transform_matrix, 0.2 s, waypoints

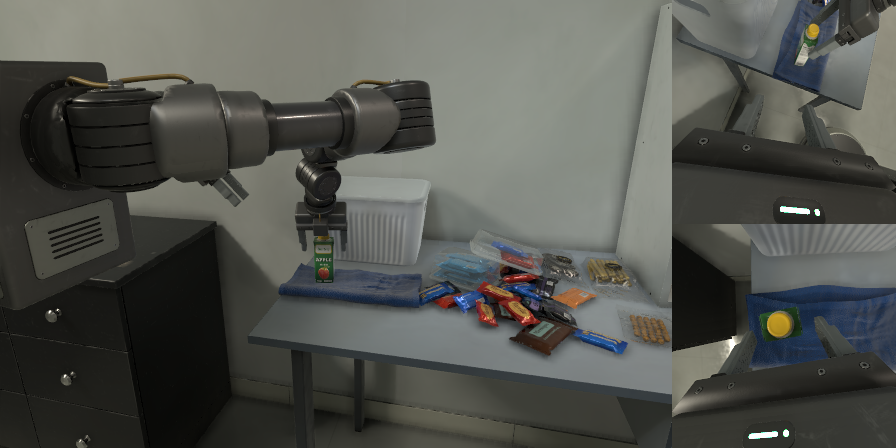R 602 -243 813, 42 17 -89, 37 -93 0, 82. L 590 -19 912, 20 -63 -75, -95 -31 0, 55. Camera -309 -697 1197, 86 40 -31, 41 -91 -2
right matrix: 0.826 0.374 0.422 0.602 0.332 -0.927 0.172 -0.243 0.456 -0.002 -0.890 0.813; gripper: 0.082
left matrix: 0.230 -0.952 0.204 0.590 -0.717 -0.307 -0.625 -0.019 0.658 -0.002 -0.753 0.912; gripper: 0.055

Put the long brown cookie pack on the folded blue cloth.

right matrix: 0.847 0.333 0.414 0.584 0.299 -0.943 0.148 -0.270 0.440 -0.002 -0.898 0.846; gripper: 0.092
left matrix: 0.230 -0.951 0.204 0.590 -0.718 -0.308 -0.625 -0.019 0.657 -0.003 -0.754 0.912
